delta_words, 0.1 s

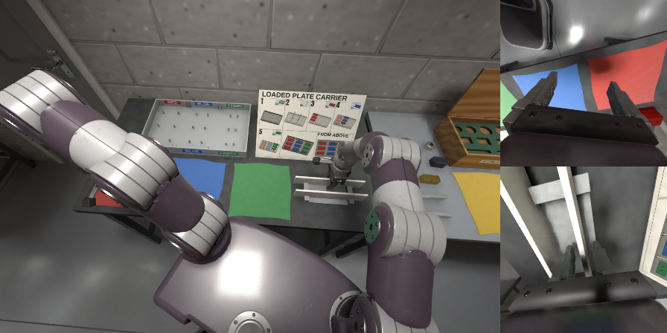R 332 834 415, 1 100 0, 9 0 100, 35. L -416 709 307, 0 100 0, -88 0 48, 94. Base. Camera 872, 0 86 51, 100 0 0

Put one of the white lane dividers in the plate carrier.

R right 0 tipaway 0 close 35 L right 0 tipaway 0
